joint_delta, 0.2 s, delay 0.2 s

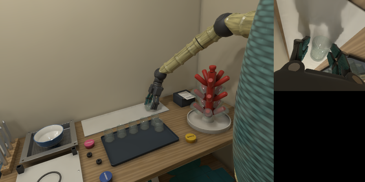R joints 89 41 47 69 -41 -40 -77, 861 -345 41, 10 39 -91, -97 23 0, 66. Torso joints 818. Camera 72 430 673, 70 -58 -42, -67 -74 -9

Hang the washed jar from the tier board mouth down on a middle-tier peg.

R576389344511411496678500
